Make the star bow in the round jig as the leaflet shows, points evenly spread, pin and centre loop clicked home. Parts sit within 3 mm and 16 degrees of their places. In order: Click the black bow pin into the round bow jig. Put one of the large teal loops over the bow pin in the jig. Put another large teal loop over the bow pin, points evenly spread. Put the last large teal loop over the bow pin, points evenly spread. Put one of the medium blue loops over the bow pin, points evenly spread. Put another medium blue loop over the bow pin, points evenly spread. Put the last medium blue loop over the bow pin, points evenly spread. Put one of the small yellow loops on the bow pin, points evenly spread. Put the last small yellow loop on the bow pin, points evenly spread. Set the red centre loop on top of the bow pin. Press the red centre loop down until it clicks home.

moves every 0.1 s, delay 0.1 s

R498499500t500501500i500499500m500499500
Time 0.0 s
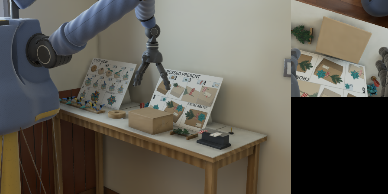C512 R504600781500600500417500556152t500408677i515590678m485590678e490481678

R502500499500498500500t500509500i500491500m500491500
R507501498500494500500t500512500i500488500m500488500
R514504497500491500500t500511499i500489499m500489499
R521508496500490499500t500508499i500490499m500490499
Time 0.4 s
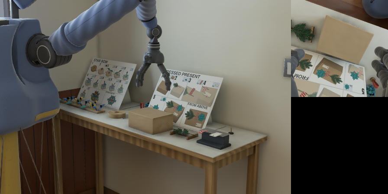C512 R506601781500600500414500550138t500419677i515579679m485579679e490482677

R530512494500489499500t500506500i500489500m500489500
R537515492500487500500t500506500i500488500m500488500
R544519487500486500500t500506500i500488500m500488500
R548522481500486499500t500507500i500488500m500488500
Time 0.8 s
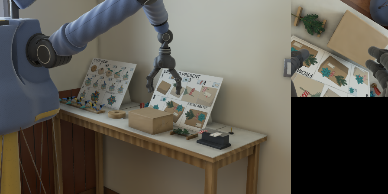C512 R521607778499600500406499534116t500427677i515565678m485565678e493485678

R549523476500485498500t500508500i500488500m500488500e505512496
R548523473501484498500t500509500i500488500m500488500e504511496
R548523471500484498500t500509500i500488500m500488500
R548523470500484498500t500509500i500488500m500488500
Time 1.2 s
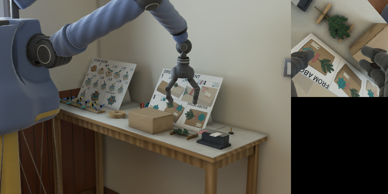C512 R543618767499600500401499511091t500437677i515551678m485551678e495490677

R551520475500484499500t500509500i500488500m500488500
R555516483500484499500t500510500i500488500m500488500
R553510494500486498500t500511500i500488500m500488500e519517518
R545504502500489498500t500512500i500488500m500488500e519516520
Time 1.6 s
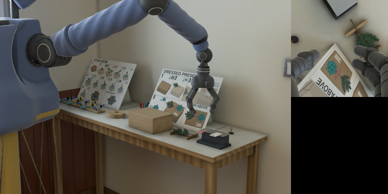C512 R566627758498600500401498487065t500449677i515536678m485536678e500495680

R541500506500491498500t500512500i500488500m500488500e517509526
R539499508500491498500t500512500i500489500m500489500
R537499509500491498500t500512500i500495500m500495500
R536499510501491498500t500513500i500496500m500496500e517508531
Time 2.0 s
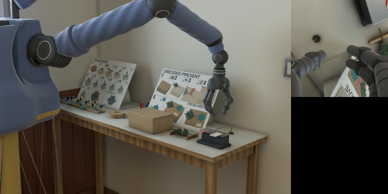C512 R585629760499600500404499472036t500464677i515522678m485522678e507498691

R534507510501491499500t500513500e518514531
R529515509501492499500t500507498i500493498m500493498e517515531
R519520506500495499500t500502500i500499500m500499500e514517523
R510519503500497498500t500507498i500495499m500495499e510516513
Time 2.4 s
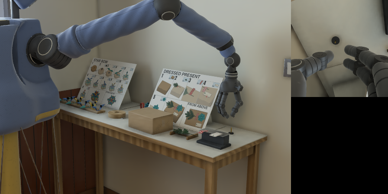C512 R599634764499600500408499460018t500477676i515518677m485518677e514501705

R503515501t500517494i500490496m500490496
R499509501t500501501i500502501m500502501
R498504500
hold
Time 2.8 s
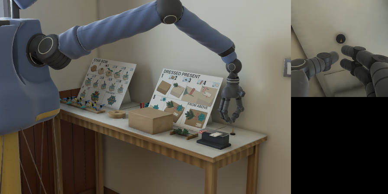C512 R601641764500600500409500459007t500485675i515515677m485515677e516505708

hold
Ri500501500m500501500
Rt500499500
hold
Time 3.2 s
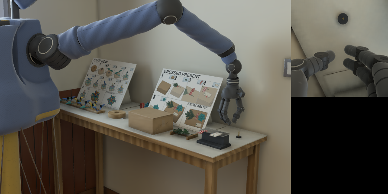C512 R601641764500600500409500459017t500480677i515519678m485519678e516505708

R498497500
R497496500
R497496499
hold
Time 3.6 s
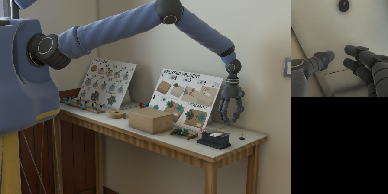C512 R601641764500600500409500459018t500479677i515519678m485519678e516505708

hold
hold
R501497495500502500500
R503496489500503500500
R507494481500504500500
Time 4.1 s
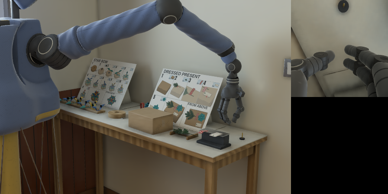C512 R601640763500600500408500460018t500479677i515519678m485519678e516505707

R510493474500505500500
R512492467500505500500
R514492465500505500500
R512497470500504500500
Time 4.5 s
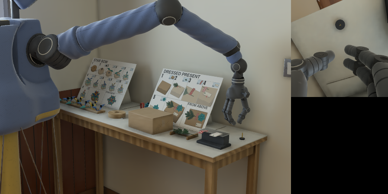C512 R605639754500600500406500465018t500479677i515519678m485519678e515506703

R508504479500504500500
R503508488
R500507495
R499502499
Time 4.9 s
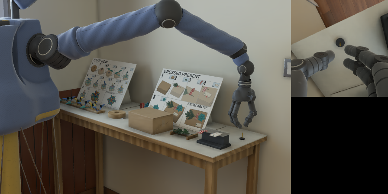C512 R610640743499600501404500471018t500479677i515519678m485519678e515509700

R498499500
hold
R498498499500501500500
hold
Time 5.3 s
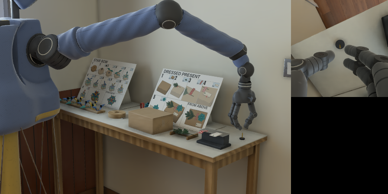C512 R611641743500600500404500471018t500479677i515519678m485519678e515509700

hold
R498501500
R498505500
R498511500
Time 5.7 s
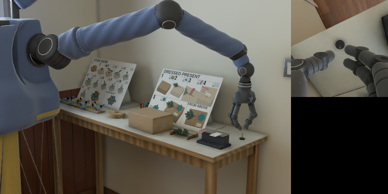C512 R610642743499600500404500472018t500479677i515519678m485519678e515510700

R498515500
R498515500
R497512500
R498508500
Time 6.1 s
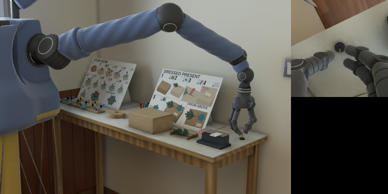C512 R610648743499600500404499472018t500479677i515519678m485519678e517513701

R498504500
hold
R498498499
hold
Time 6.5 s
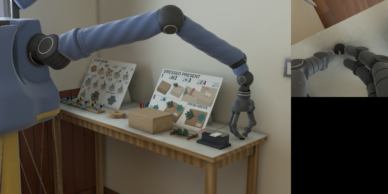C512 R610652743499600500404499472018t500479677i515519678m485519678e517515701

hold
Rt500505500i500495500m500495500
Rt500506500
Rt500506500i500495500m500495500
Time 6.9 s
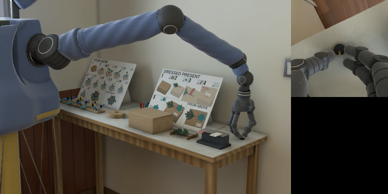C512 R610652743499600500404500472016t500480677i515518678m485518678e517515701

Rt500506500i500494500m500494500
Rt500506500i500495500m500495500
Rt500506500i500494500m500494500
R498497500t500502499i500498499m500498499
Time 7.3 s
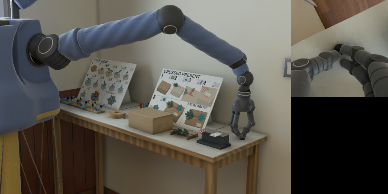C512 R610652743500600500404500472001t500488677i515511678m485511678e517515701

R498493500t500502499i500498499m500498499
R498487500t500503499i500497499m500498499
R498477499
R499468500
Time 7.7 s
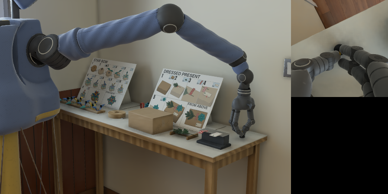C512 R610648743500600500404500472000t500491676i515509678m485508677e517513701

R498459500t500501499
R496453499
R491450497e489467507
R484451495499501500500e484458508
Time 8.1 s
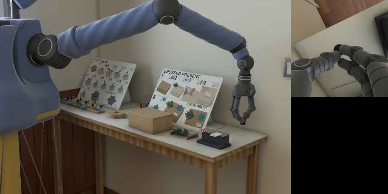C512 R610631742500600501404500472000t500491676i515509678m485507677e513505699

R474460492499502500500e480458502
R465477488500502500500e478463496
R460486485500502501500e476466494
R457491484500503501500e477474487
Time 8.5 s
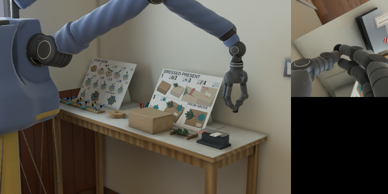C512 R598617738501600500403501475000t500491676i515509678m485507677e502485697

R455495484500503501500
R453498484500502501500
R450498483500502501500
R447498483500503501500
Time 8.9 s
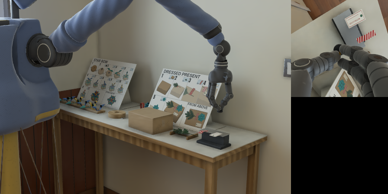C512 R581615732500600500402500478000t500491676i515509678m485507677e490474686

R447498483500503501500
R449498483500503501500
R455499485500503501500e477491482
R462499487500503501500
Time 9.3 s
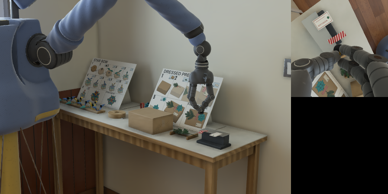C512 R556615724501600501401501483000t500491676i515509678m485507677e476469673

R468499490
R475498492499501501500
R482499494499501501500
R488498497
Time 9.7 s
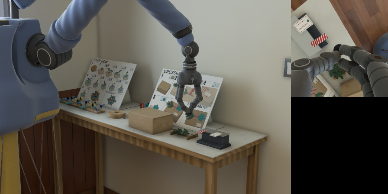C512 R543615719500600500401500486000t500491676i515509678m485507677e467465667

R494498498500500500500
hold
hold
hold
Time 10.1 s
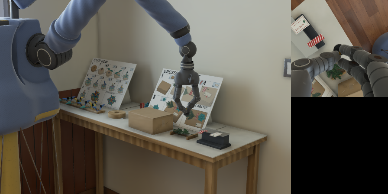C512 R541615719500600500401500486000t500491676i515509678m485507677e465464666

hold
hold
B498502506
B495506516
B491509527
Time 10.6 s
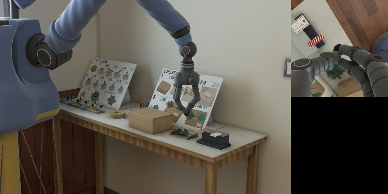C512 R541615720500600500401500485000t500491676i515509678m485507677e465464667

R497497501 B488513538
B485517548
B482519556
B479521563
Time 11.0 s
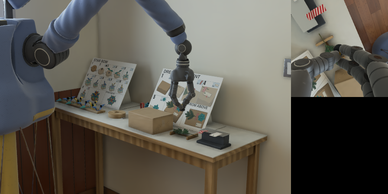C512 R537615742500600500403500475000t500491676i515509678m485507677e467464681

B477523569
B476525573
B474526577
B474526578
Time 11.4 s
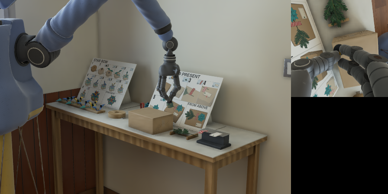C512 R522615782500600500411500455000t500491676i515509678m485507677e467464708

B475526577
B476524573
B477523568
B479522564
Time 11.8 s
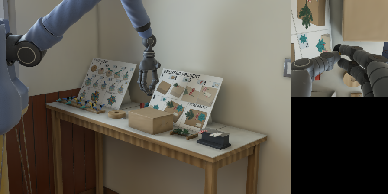C512 R496615822500600499423500436000t500491676i515509678m485507677e460464737

B482519555
B485516546
B488512537
B491509527
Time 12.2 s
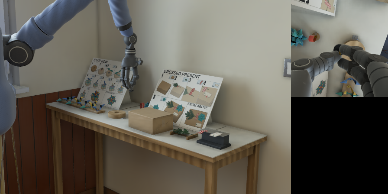C512 R472615847500600500436500423000t500491676i515509678m485507677e451464758

B495505516
hold
hold
hold
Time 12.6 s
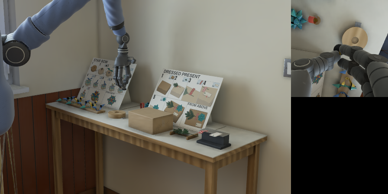C512 R463615854500600500440500420000t500491676i515509678m485507677e447464764

hold
hold
R497501497
R495506494
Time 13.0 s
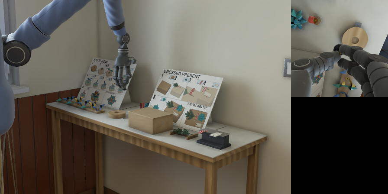C512 R464615854500600500440500420000t500491676i515509678m485507677e447464763

R492512491
R489517487
R485523483
R483528481
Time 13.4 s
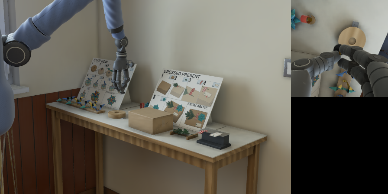C512 R461621851500600500440500420000t500491676i515509678m485507677e449466762

R484529484
R487528487
R492524491
R496519495
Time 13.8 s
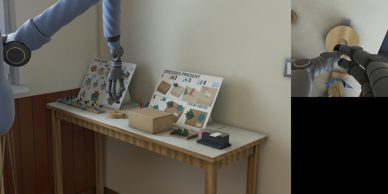C512 R455632844500600500440500420000t500491676i515509678m485507677e453471762

R497513497
R498508498
hold
hold
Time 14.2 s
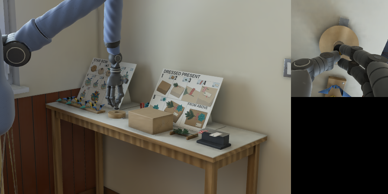C512 R453641843500600500440500420000t500491676i515509678m485507677e456475765

hold
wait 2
R499499500
hold
R499499500
